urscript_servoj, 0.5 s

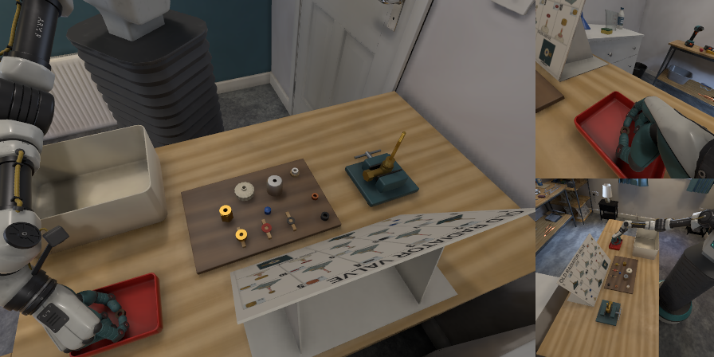R joints 31 52 47 78 -55 -15, 502 -614 1, 18 39 -90, 94 -35 3, 5, tips 17 32 106, 19 60 108, 7 45 62, -10 42 56, -22 41 51. Torso joints 301. Base. Camera 808 -569 584, -33 52 -79, 85 52 -1
servoj([0.5431, 0.8999, 0.8222, 1.3665, -0.9587, -0.2669])
rq_move(242)
set_thumb([0.017, 0.032, 0.106])
set_index([0.019, 0.060, 0.108])
set_middle([0.007, 0.045, 0.062])
set_ring([-0.010, 0.042, 0.056])
set_little([-0.022, 0.041, 0.051])
set_torso([0.301])
set_base([0.000, 0.000, 0.0000])

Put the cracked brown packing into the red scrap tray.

servoj([0.4701, 0.9647, 0.9733, 1.3780, -0.9727, -0.1327])
rq_move(218)
set_thumb([0.017, 0.026, 0.107])
set_index([0.018, 0.067, 0.108])
set_middle([0.007, 0.043, 0.071])
set_ring([-0.010, 0.040, 0.062])
set_little([-0.022, 0.039, 0.056])
